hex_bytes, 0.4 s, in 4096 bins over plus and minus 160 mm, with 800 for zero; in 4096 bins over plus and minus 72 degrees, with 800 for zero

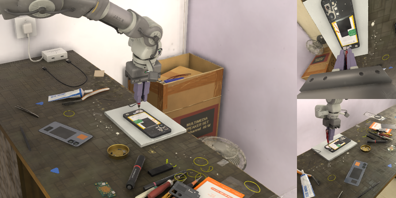R -18 590 1196, -8 98 17, -89 1 -46, 10. Camera 667, 0 45 89, 100 -1 0

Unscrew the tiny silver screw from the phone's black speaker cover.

7E77D97FE7A38164AAFBF
